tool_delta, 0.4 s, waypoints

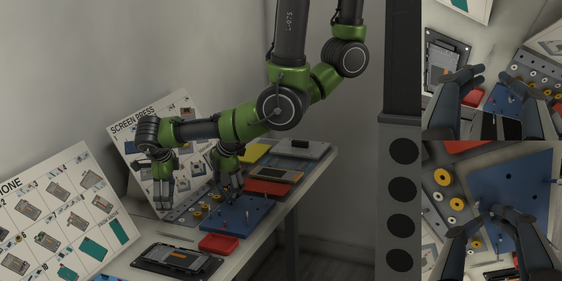R -8 756 1510, 4 100 1, 78 -2 -62, 0, tips 0 -9 145, 12 9 147, -12 5 146. L -170 706 1392, 0 100 0, 19 0 98, 23, tips 0 21 146, 12 -20 147, -12 -20 147. Base. Camera 1599, -3 36 93, 100 8 0

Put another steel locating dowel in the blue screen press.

R500501505t500502499i500496498m500499499 L500500500500500500501t500499500i500500500m500500500 B500500500
